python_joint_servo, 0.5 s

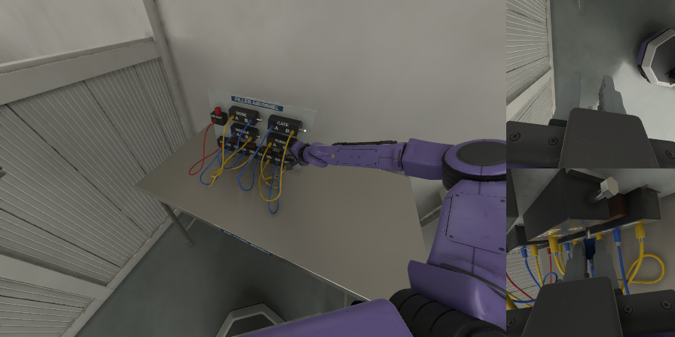R joints 121 50 35 96 38 20 -46, 680 -290 181, 78 17 -60, -42 -57 -71, 13. L joints 135 62 53 51 -22 -120 -17, 535 566 382, 19 -19 -96, -71 -71 0, 25. Torso joints 824. Base. Head -11 46. Camera 129 -15 691, 68 -13 -72, -19 -98 0
right.servo_j([2.106, 0.865, 0.610, 1.683, 0.666, 0.353, -0.811])
right.gripper.move(0.013)
left.servo_j([2.358, 1.082, 0.923, 0.891, -0.388, -2.096, -0.301])
left.gripper.move(0.025)
torso.move(0.824)
base.move(0.000, 0.000, 0.000)
head.move(-0.194, 0.801)

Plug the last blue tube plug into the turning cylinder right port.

right.servo_j([2.103, 0.805, 0.561, 1.580, 0.782, 0.252, -0.830])
right.gripper.move(0.000)
left.servo_j([2.353, 1.076, 0.923, 0.886, -0.386, -2.095, -0.302])
head.move(-0.193, 0.801)
